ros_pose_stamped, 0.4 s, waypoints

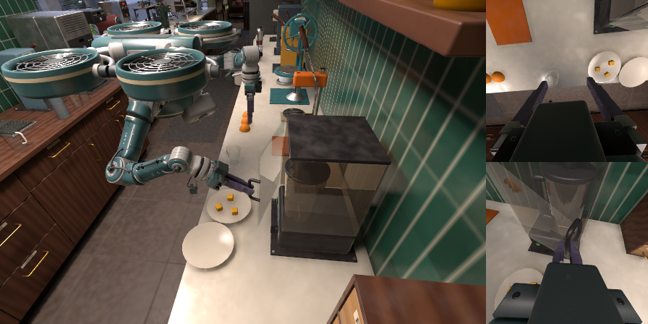R 373 -374 269, 82 12 -55, 14 -99 0, 10. L 348 -20 340, 0 0 -100, 0 -100 0, 80. Camera 424 -892 798, -10 77 -63, 99 11 -3
right_pose: {position: {x: 0.3733, y: -0.3736, z: 0.2692}, orientation: {x: -0.879, y: -0.059, z: -0.471, w: 0.034}}
right_gripper: {position: 0.0100}
left_pose: {position: {x: 0.3481, y: -0.0197, z: 0.3399}, orientation: {x: 1.000, y: 0.000, z: -0.001, w: 0.000}}
left_gripper: {position: 0.0800}

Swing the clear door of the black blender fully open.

right_pose: {position: {x: 0.3237, y: -0.3343, z: 0.2689}, orientation: {x: -0.873, y: -0.141, z: -0.461, w: 0.073}}
right_gripper: {position: 0.0000}
left_pose: {position: {x: 0.3482, y: -0.0195, z: 0.3401}, orientation: {x: 1.000, y: 0.000, z: 0.000, w: 0.000}}
